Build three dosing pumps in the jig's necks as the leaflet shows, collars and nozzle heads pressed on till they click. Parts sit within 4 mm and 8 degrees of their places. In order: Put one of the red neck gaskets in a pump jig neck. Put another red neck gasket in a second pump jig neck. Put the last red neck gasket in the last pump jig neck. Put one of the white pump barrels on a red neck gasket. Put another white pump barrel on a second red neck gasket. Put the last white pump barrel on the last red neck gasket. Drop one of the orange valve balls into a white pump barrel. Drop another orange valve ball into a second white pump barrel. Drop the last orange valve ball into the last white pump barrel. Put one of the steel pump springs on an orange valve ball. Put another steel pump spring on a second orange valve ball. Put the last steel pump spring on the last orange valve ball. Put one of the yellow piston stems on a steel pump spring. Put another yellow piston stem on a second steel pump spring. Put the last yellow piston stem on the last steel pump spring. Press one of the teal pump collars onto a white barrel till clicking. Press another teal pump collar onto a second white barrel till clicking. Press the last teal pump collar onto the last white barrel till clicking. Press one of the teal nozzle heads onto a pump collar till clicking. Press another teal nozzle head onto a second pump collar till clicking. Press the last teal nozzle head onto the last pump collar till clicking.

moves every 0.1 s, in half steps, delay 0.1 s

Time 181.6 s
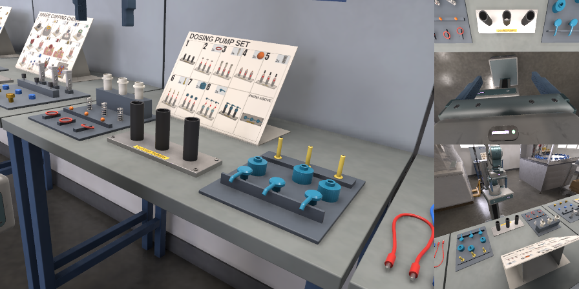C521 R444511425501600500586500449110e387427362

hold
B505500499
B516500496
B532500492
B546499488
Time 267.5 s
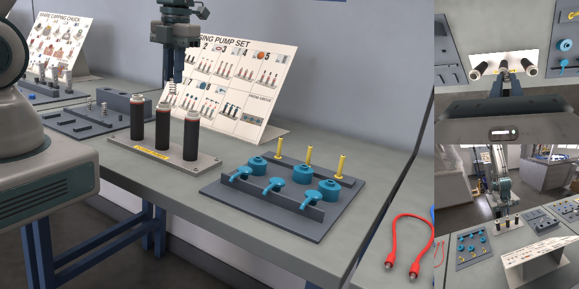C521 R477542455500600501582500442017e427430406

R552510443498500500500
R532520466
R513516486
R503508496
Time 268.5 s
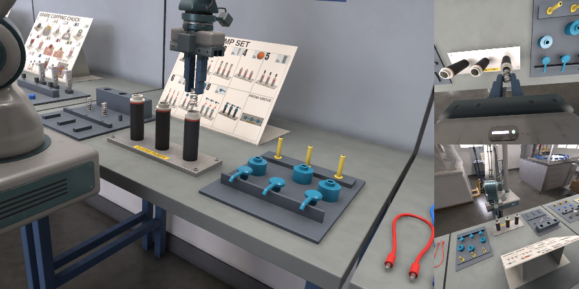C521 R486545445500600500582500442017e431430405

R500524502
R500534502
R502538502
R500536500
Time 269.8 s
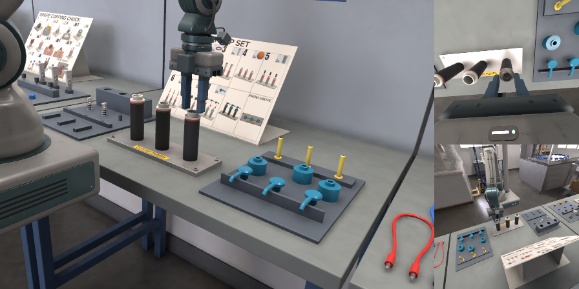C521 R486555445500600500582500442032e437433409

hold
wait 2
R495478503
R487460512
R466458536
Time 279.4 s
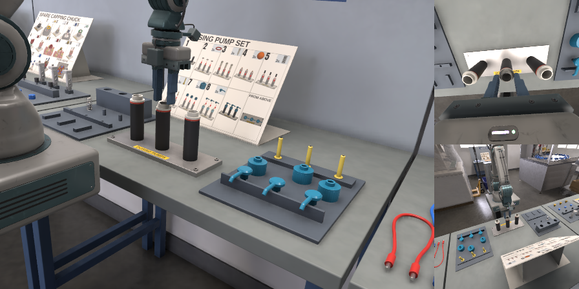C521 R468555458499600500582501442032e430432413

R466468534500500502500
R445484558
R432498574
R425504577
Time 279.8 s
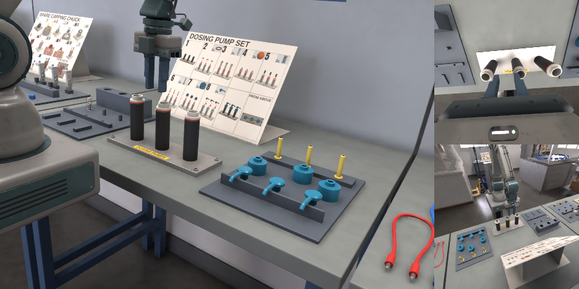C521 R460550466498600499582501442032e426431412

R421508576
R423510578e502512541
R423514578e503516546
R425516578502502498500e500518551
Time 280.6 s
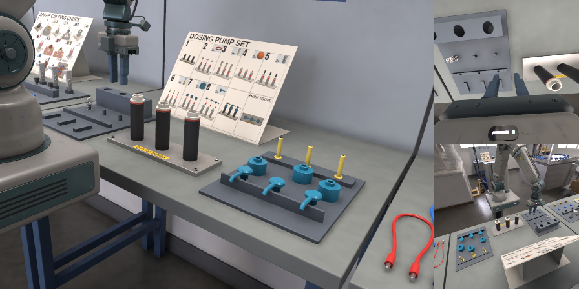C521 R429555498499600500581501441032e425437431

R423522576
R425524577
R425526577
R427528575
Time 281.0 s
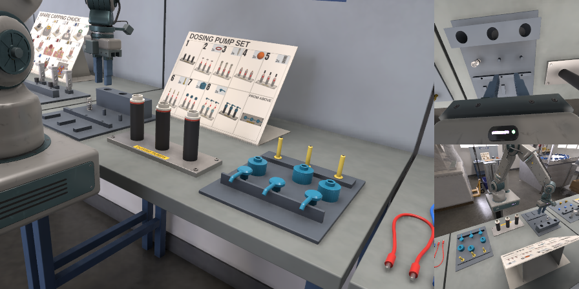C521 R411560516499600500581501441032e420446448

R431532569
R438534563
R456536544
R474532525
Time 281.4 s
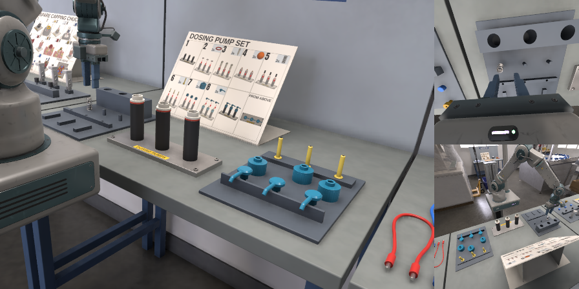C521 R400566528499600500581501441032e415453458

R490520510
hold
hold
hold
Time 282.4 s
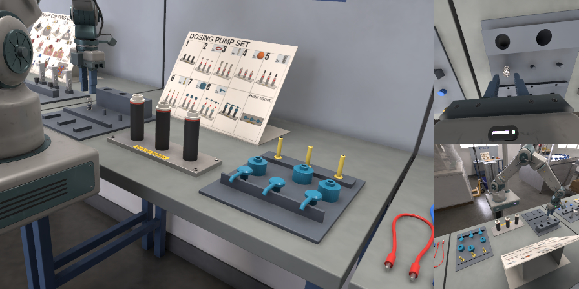C521 R397572530499600500581501442032e413458462

R502534500
R500518500
hold
R500500500
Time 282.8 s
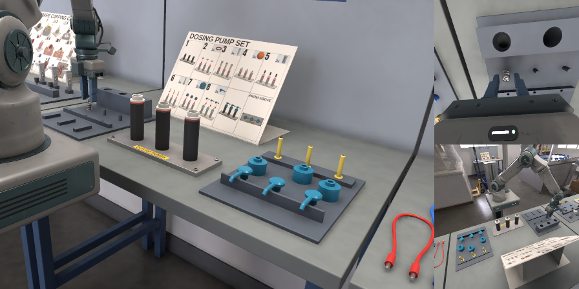C521 R398577530500600500582500442032e413461465

hold
hold
R500500500500500500482
hold
hold
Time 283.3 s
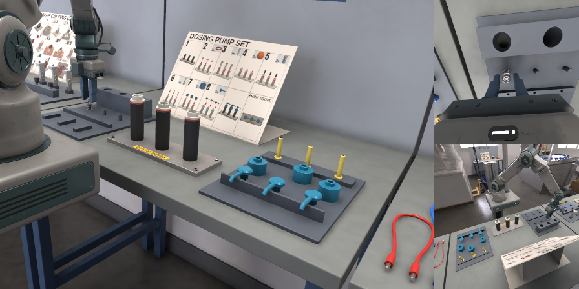C521 R398578530500600501582500442017e413461465

hold
hold
R500498500500500500495
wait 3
R500476500
R502452498
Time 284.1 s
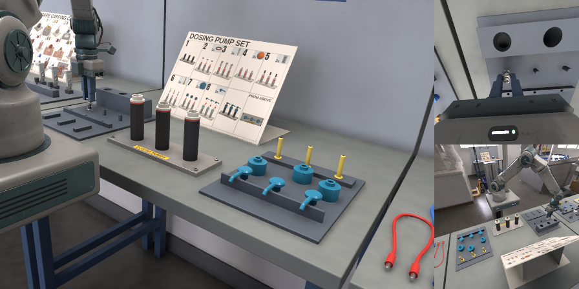C521 R397577530500600501582500442017e413461465

R508432491
R519430479
R537436459
R556444438
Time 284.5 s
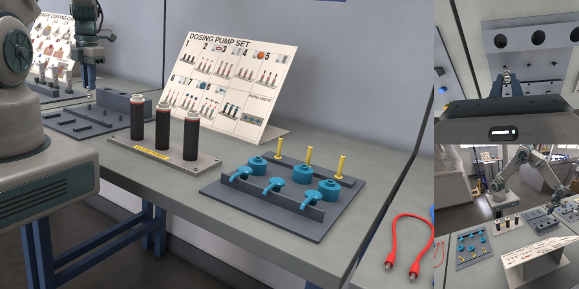C521 R399566528500600501582501443017e413454459

R564452427
R567456424
R567462424
R569464422
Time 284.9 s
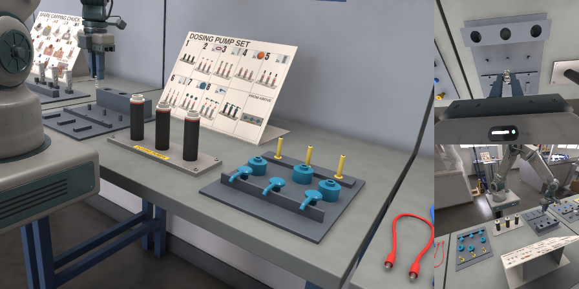C521 R411555515500600501582501442017e418443444

R569466422
R569466422
R569470422
R569472422
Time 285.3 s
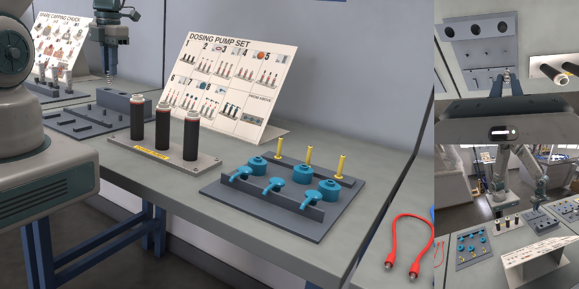C521 R425548499500600501582500443017e421435429

R569474420
R569478420
R567484422
R561492431
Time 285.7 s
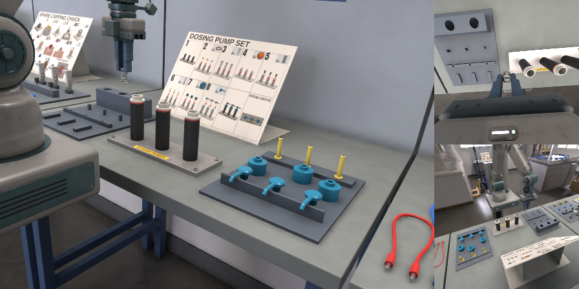C521 R440543482500600501582500443017e420430415

R545506450
R526518471
R513516488
hold
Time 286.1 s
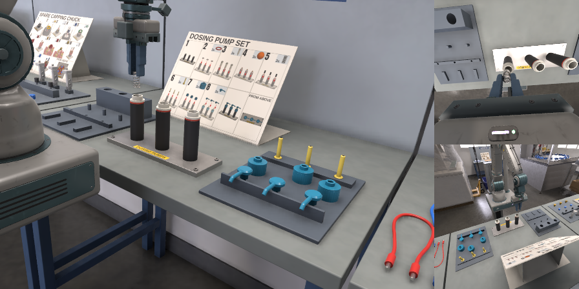C521 R449544471500600501582500443017e419429410

hold
hold
hold
hold
hold
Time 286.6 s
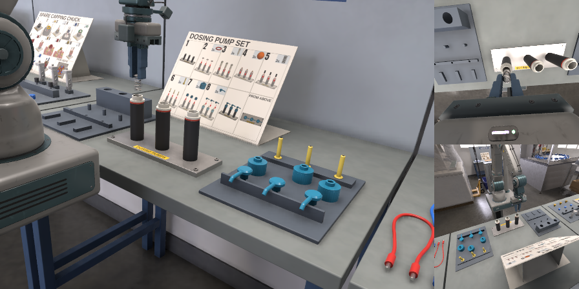C521 R450544471501600500582500443017e420429410

R498512500
R498526502
R498536502
R500538500
R500536498
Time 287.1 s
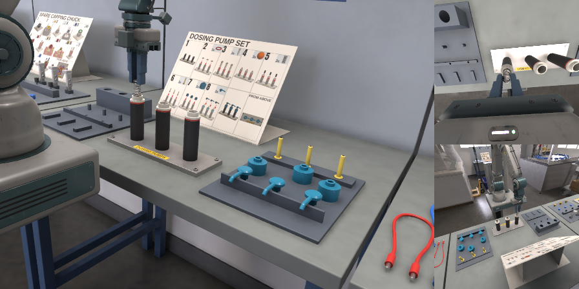C521 R449549471500600500582500443017e422430413

R500532500
R500520500
hold
hold
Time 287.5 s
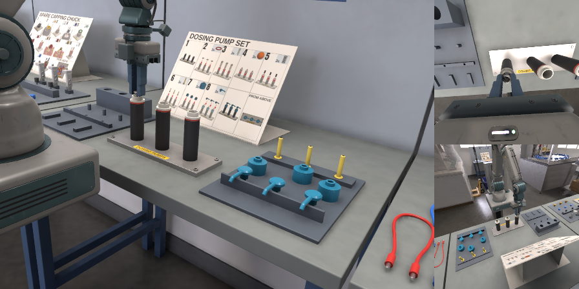C521 R449555471500600500582500443017e425432417

R500498500
hold
hold
hold
R500500500500500502515
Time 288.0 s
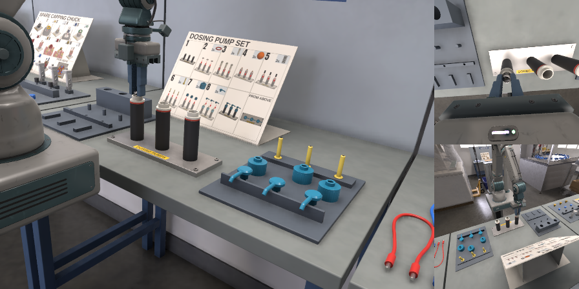C521 R449555471500600500582500443017e424431417

hold
hold
hold
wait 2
R504480499
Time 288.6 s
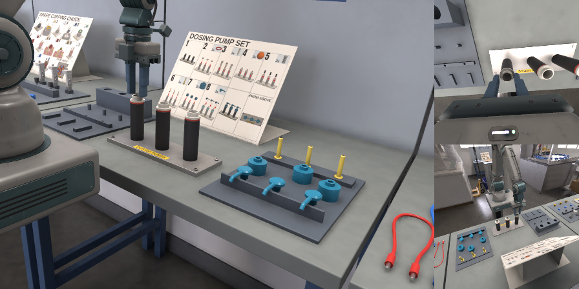C521 R449555471500600500582500443032e425432417

R515460497
R545456491
R577470485
R600484482
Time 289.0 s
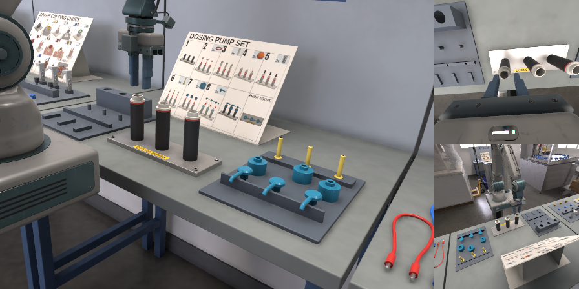C521 R453549470500600500582500443032e423430413

R609494477
R611502476
R613508478
R611512478
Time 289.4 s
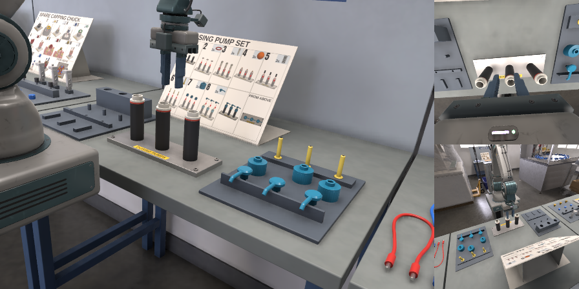C521 R474547466499600500582501443032e431432414

R611514478
R611516478e568528508
R611518478
R609520477
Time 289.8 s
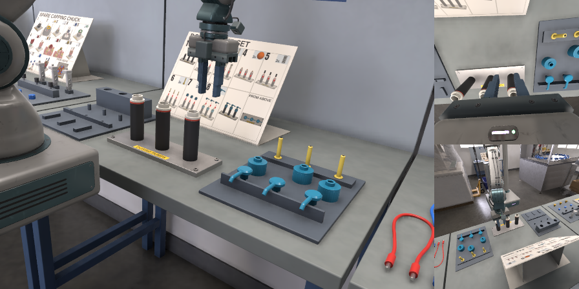C521 R497550462499600500582501443032e444437417

R606524479
R606526479
R606530479
R602534480
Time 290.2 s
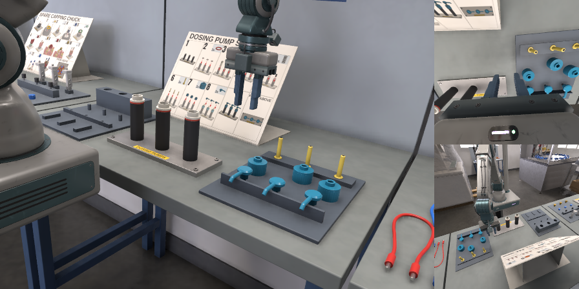C521 R519554457499600500582501443032e459446419

R591538482
R564536487
R536532493
R515520499
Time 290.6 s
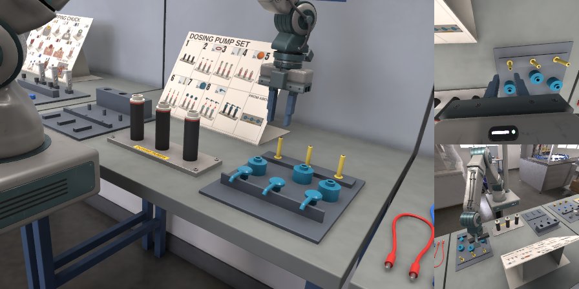C521 R538562453499600500582501442032e471457419

hold
hold
hold
hold
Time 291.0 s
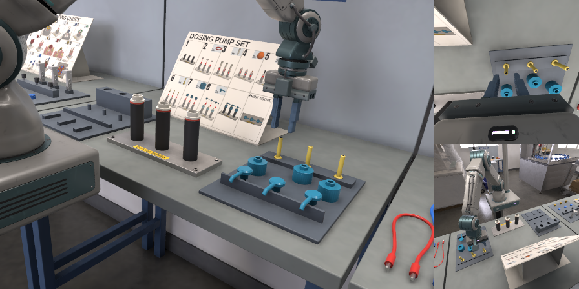C521 R540564453499600500582501442032e473459420

hold
hold
R500524502500500498492
R500550502
R500560502
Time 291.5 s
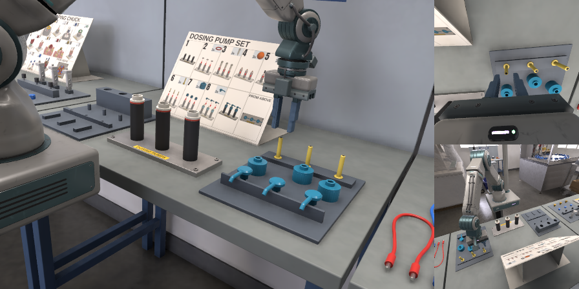C521 R540566453500600500582500442024e474459420

R500548500
R498528500
hold
hold
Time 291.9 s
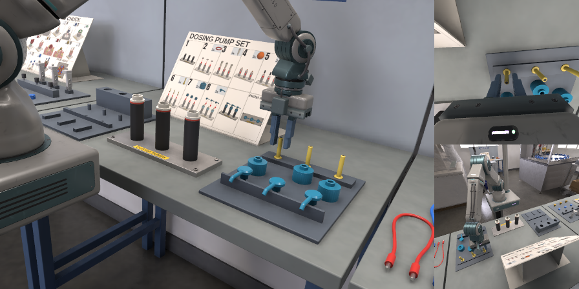C521 R539576454500600500582500442024e477464422

hold
hold
hold
R500500500500500500484
hold
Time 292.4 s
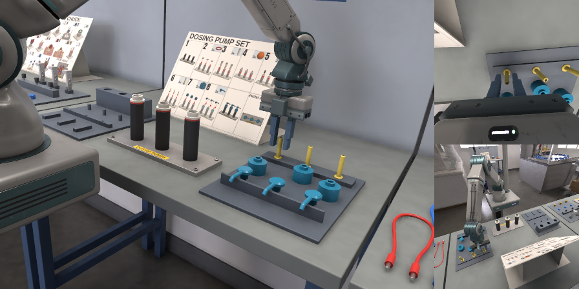C521 R539576454500600500582500442023e477463422

hold
R500500500500500500497
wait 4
R500474500
R493450503
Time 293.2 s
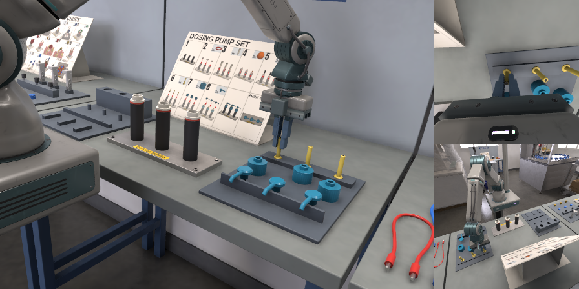C521 R539576454500600500582500442009e477464422

R466436507
R434440513
R411444516
R400450520
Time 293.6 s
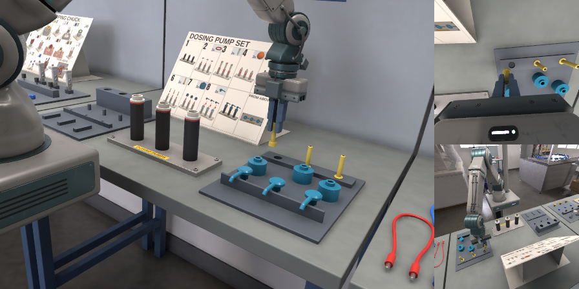C521 R533565455501600501582500442009e469455421

R394456521
R392458521
R390460520
R392462521
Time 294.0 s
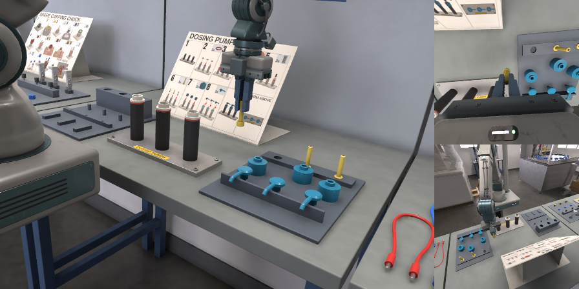C521 R509554459501600500582499443009e450441419

R391464523
R389466522
R389468522
R389470522
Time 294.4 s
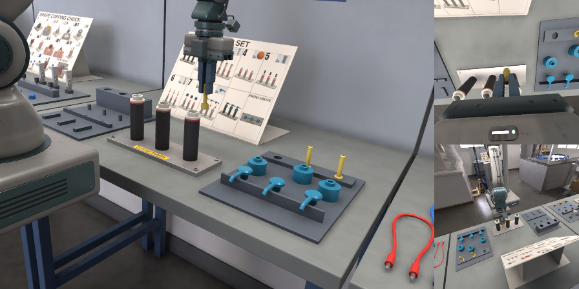C521 R486547464501600500582499443009e434433415

R387474522
R387476522
R390480520
R400488520
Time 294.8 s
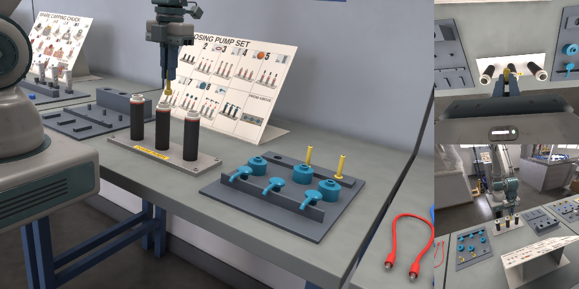C521 R466542468501600500582499443009e425430411

R425504515
R455516509
R481516504
hold
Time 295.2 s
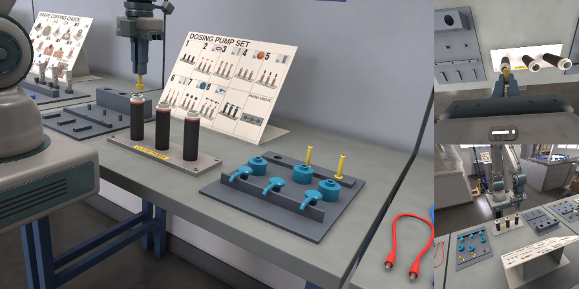C521 R450542471501600500582499443009e419429409

hold
hold
hold
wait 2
R500510498
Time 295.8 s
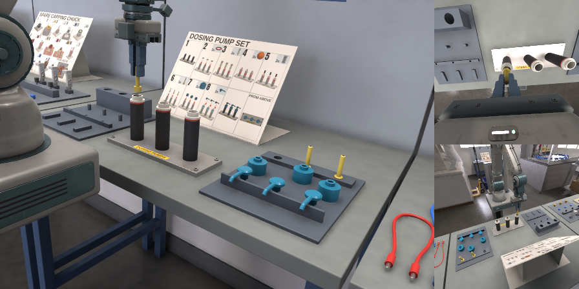C521 R449543471501600500582500443009e419429410

R500522498500502502500
R500534498
R500536500
R500534500
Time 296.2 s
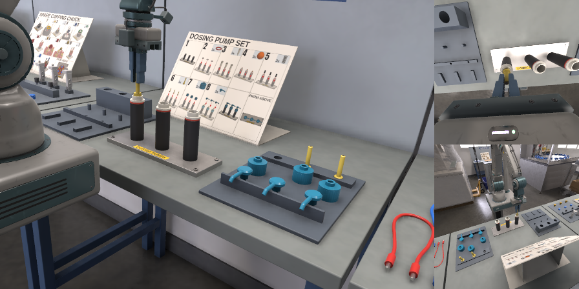C521 R450548471500600500581500442009e421430412

R498530500
R500520500
R500512500
hold
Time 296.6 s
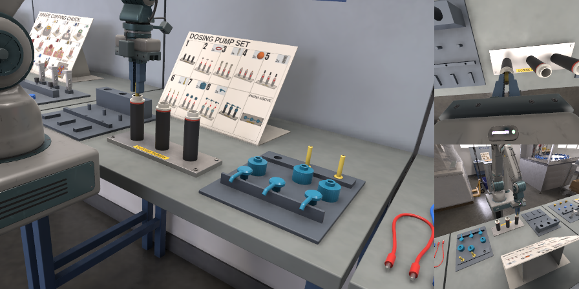C521 R449553471500600500581500442009e424431416

hold
hold
R500502498500500500515
hold
R500502500
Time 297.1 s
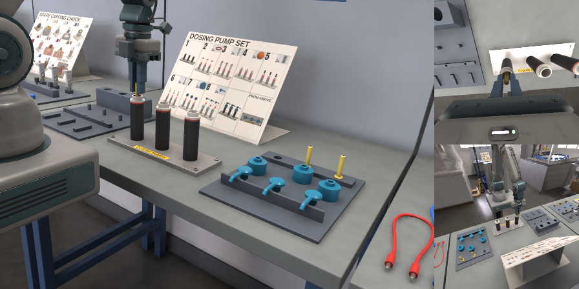C521 R449554471500600500581500442024e424431416

hold
hold
hold
R500474500
R500448500
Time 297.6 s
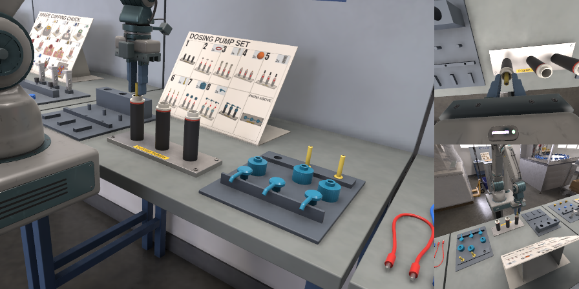C521 R449554471500600500581500442024e424431415

R498426500
R505424497
R532442492
R565470483
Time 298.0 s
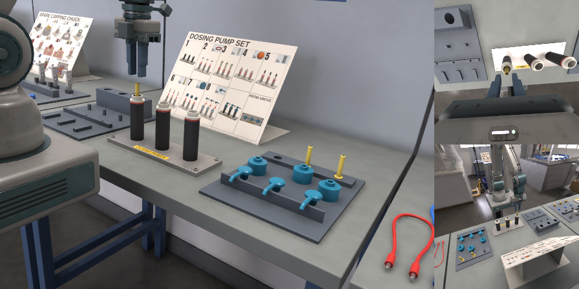C521 R450539471500600501581500442024e418428407

R591496476
R601508474
R606514471
R608516471
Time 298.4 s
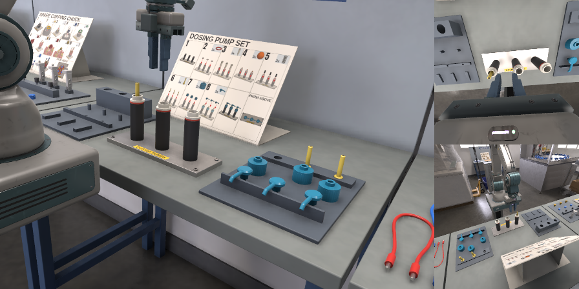C521 R468538466500600500581501442024e425430410

R608518471
R606520473
R606520471
R604522470
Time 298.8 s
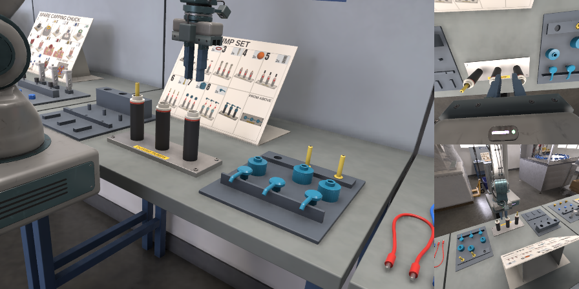C521 R488541461499600500581501442024e434433413

R604524470
R604526472e572534507
R604526472
R604526472
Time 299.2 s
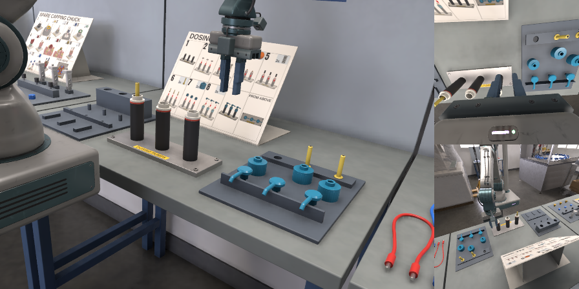C521 R509546455499600500581501442024e448439416

R604528472
R604530472
R604534472
R601534474
